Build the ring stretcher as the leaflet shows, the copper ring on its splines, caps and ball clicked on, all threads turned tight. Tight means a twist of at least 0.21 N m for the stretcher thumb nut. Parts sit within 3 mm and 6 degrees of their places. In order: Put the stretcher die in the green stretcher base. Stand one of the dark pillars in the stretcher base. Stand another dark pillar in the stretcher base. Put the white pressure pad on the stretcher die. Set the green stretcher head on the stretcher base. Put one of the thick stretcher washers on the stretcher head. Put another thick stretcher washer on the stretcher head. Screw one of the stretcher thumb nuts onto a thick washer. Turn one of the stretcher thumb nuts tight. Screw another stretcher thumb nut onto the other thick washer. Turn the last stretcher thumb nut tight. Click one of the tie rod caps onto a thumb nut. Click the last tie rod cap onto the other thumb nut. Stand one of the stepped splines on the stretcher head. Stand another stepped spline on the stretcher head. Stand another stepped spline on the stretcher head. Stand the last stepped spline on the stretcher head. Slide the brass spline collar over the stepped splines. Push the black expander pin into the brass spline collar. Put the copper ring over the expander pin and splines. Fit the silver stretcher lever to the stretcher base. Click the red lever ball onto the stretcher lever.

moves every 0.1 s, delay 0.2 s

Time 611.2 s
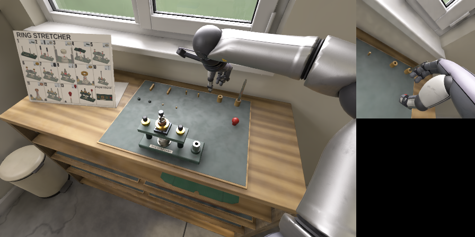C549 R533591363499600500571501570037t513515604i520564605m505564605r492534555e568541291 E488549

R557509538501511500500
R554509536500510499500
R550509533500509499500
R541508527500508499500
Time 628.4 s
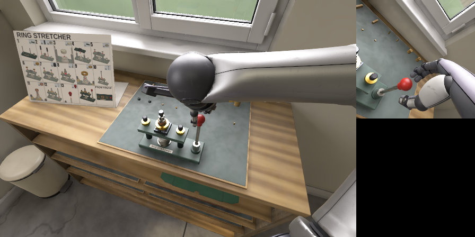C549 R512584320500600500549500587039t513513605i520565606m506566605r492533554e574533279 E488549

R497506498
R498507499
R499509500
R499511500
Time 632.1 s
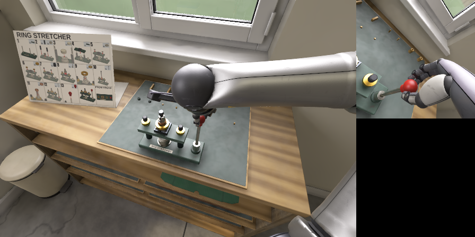C549 R514590324500600500549500587021t513522604i520555605m505555606r492534553e575535281 E488549

hold
R499496499r500500498
hold
Rr500501498
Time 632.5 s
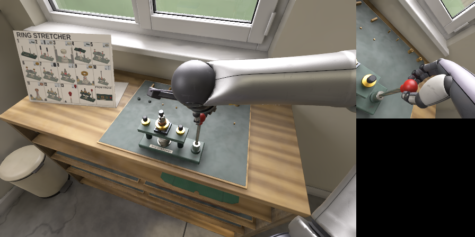C549 R514588324500600500549500587020t513522604i520555605m506554606r492534551e575535280 E488549

hold
hold
R499502499t500506499i500497500m500497499
R499505499t500501500i500499500m500499500r500499501
R499507499t500499500i500502500m500501500
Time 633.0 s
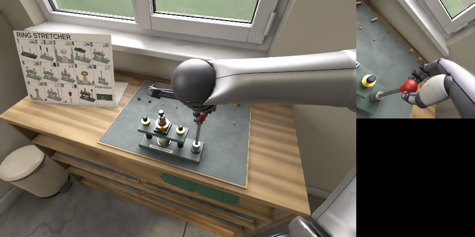C549 R514588324500600500549500587020t513522604i520555605m506554606r492535549e575535280 E488549

R499506500t500498500i500503500m500503500
R499503500500499500500t500497500i500504500m500504500
Rt500492499i500508499m500510499r500500501
R499501499500498500500t500485500i500515500m500516499r500500504
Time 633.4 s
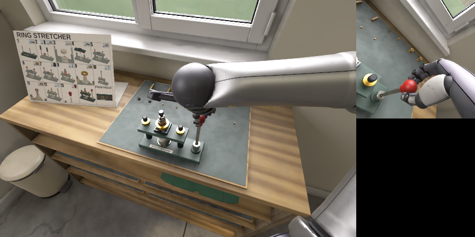C549 R514590324500600500549500587025t513519605i521557606m506557606r492534549e575535281 E488549

R499499499500498500500t500486500i499516500m500516499r500500504
R500491499r500500504
R503481499
R509473498r500500502
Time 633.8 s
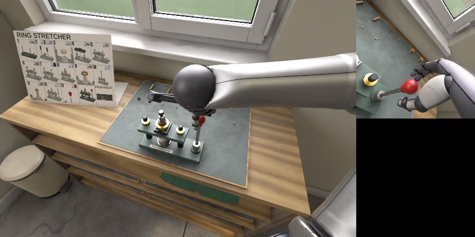C549 R514590324500600500548500588051t512507605i520571606m506571605r492534553e575536281 E488549

R516470497500501500500
R525472495
R532476494500502500500
R532482494
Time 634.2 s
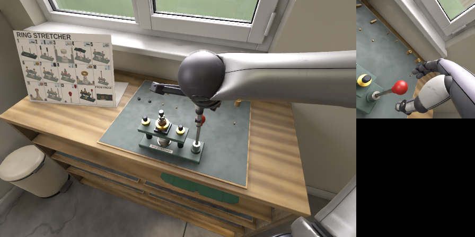C549 R517583323500600500547500588060t512503605i520576605m506576605r492534555e578536278 E488549

R528489495
R518494497500501499500
hold
hold
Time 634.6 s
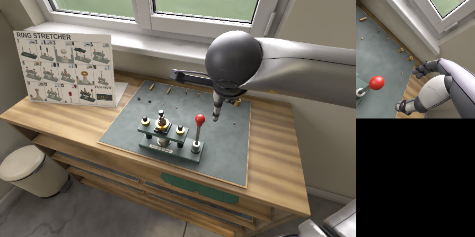C549 R527577322499600500549500587060t512503605i520576605m506576605r492534555e585540272 E488549

hold
hold
hold
hold
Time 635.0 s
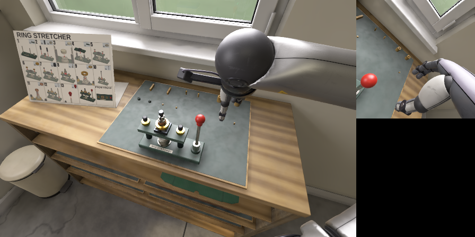C549 R529576321500600500549500587060t512503605i520576605m506576605r492534555e587541271 E488549

hold
hold
hold
hold
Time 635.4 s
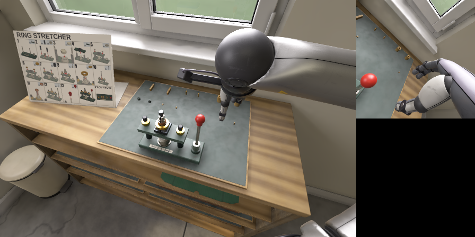C549 R529576321500600500549500587060t512503605i520576605m506576605r492534555e587541271 E488549

hold
hold
hold
hold
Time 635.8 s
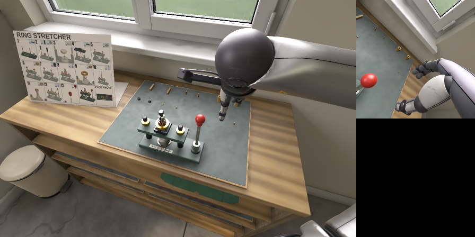C549 R529576321500600500549500587060t512503605i520576605m506576605r492534555e587541271 E488549

done
